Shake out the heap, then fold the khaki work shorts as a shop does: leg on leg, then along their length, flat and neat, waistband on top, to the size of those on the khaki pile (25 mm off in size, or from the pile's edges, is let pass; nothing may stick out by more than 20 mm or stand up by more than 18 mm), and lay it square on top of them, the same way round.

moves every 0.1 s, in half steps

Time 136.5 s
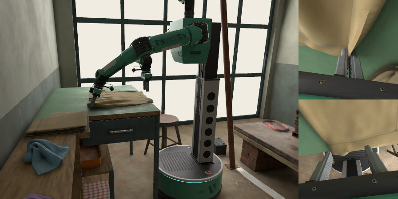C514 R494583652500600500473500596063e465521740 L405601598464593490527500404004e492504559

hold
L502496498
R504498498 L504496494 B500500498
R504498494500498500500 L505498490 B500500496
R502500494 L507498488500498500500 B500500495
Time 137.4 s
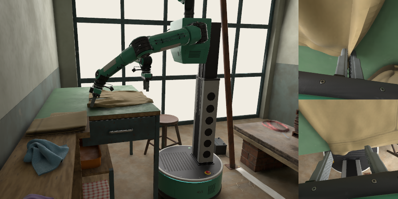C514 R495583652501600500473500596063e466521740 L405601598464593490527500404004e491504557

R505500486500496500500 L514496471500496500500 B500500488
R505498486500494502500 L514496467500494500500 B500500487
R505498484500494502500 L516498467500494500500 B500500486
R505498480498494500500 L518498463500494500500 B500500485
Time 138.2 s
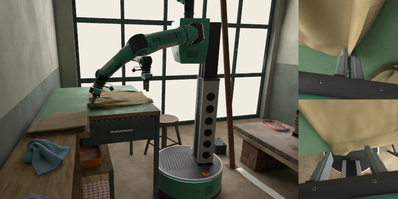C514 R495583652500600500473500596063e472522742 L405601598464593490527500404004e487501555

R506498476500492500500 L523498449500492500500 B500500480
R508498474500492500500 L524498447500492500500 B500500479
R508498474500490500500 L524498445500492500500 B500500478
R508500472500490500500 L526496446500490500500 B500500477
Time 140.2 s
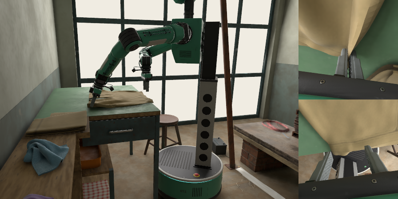C514 R495583652501600500473500596063e494522745 L405601597464593490527500404004e475494548

R508498474500490500500e494494472 L526498446498490500500e524490472 B500500477
R508500474500492500500e494494472 L526496448498492500500 B500500478
R508498474500492502500 L523496449500492500500 B500500479
R508498474500492502500 L523498449500492500500 B500500480
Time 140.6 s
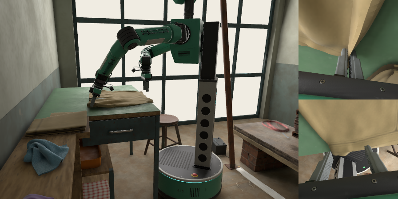C514 R494584652500600500473500596063e498522745 L405601598464593490527500404004e473492549

R508498476500492500500 L523498451500492500500 B500500480
R507498478498492500500 L523498453500492500500 B500500481
R507498480498492500500 L521498457500492502500 B500500482
R507498480500494500500 L519498459500494502500 B500500484
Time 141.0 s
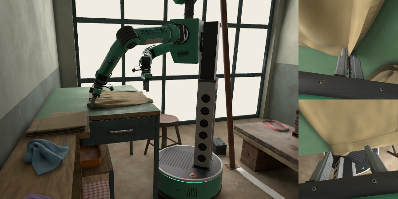C514 R494583652500600500472501596063e502522745 L405601598464593490527500404004e473492549

R505498480500494500500 L519496461500494500500 B500500484
R505498482500494500500 L516496463500494500500 B500500485
R505500486500496500500 L516498469498494500500 B500500487
R507498486500496502500 L514498471498496500500 B500500489
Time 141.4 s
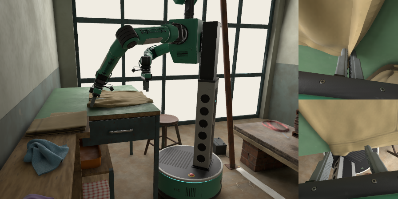C514 R494584652501600500473500596063e505522744 L405601598464593490527500404004e472491549

R505498486500496502500 L512496475500496500500 B500500489
R505498488500496500500 L512496477500496500500 B500500490
R505498492500496500500 L511498481500496500500 B500500492
R504498494 L509498485 B500500494
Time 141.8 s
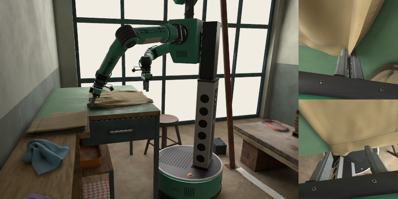C514 R494583652500600500473500596063e507522744 L405601598464593490527500404004e472491549

R504498494500498500500 L507496488500498500500 B500500494
R504500494 L507496490 B500500496
L504498494 B500500497
L504498496
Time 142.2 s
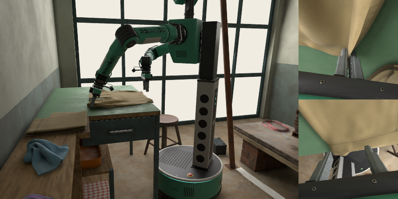C514 R495584652501600500473500596063e507522744 L405601598464593490527500404004e471490549

R502498500
hold
hold
R508504495498500500493
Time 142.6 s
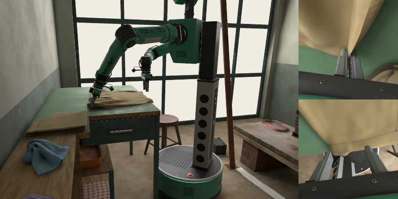C514 R494584652501600500473500596061e508522744 L405601598464593490527500404004e471490549

R513512485496500500500
R522522475494500500500
R526528468494500500500
R528534464494498500500
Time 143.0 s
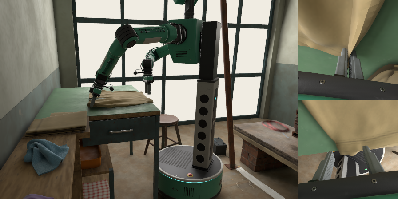C514 R499589646501600496473504596056e509526741 L405601598464593490527500404004e471490549

R526538464494498500500
R524538472494500498500
R517532481494500498500
R511530493496500500500
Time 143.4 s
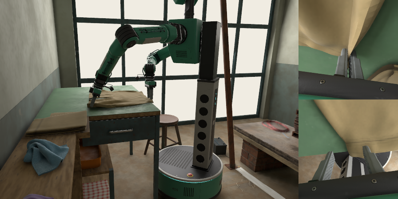C514 R502597640503600492473508596056e512532737 L405601598464593490527500404004e471490550

R506528498
R502526500
R502522500
R502518502e500502496
